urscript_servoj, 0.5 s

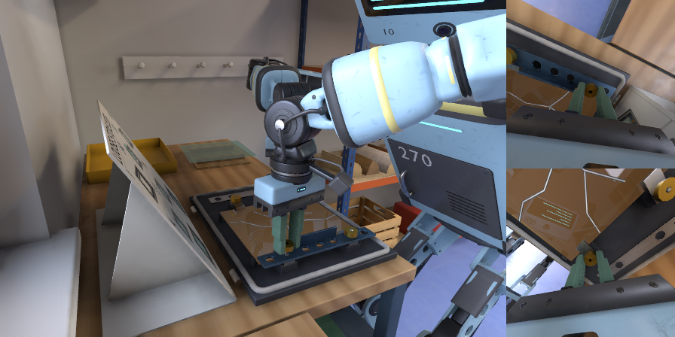R joints 135 43 -99 125 -82 85 -157, 414 -159 63, -1 0 -100, 85 -53 -1, 22. L joints 151 12 -125 86 121 -67 160, 554 68 67, 1 1 -100, 98 18 1, 22. Torso joints 311. Base. Camera 806 459 372, -40 -85 -35, -90 43 1
servoj([2.3647, 0.7519, -1.7212, 2.1798, -1.4343, 1.4773, -2.7398]) # right
rq_move(204) # right
servoj([2.6356, 0.2177, -2.1811, 1.5079, 2.1036, -1.1643, 2.7868]) # left
rq_move(204) # left
set_torso([0.311])
set_base([0.000, 0.000, 0.0000])

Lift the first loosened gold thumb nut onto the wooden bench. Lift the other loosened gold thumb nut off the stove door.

servoj([2.3823, 0.7545, -1.7081, 2.1792, -1.4103, 1.4910, -2.6048]) # right
rq_move(255) # right
servoj([2.6434, 0.2440, -2.1370, 1.5256, 2.0855, -1.2045, 2.6266]) # left
rq_move(255) # left
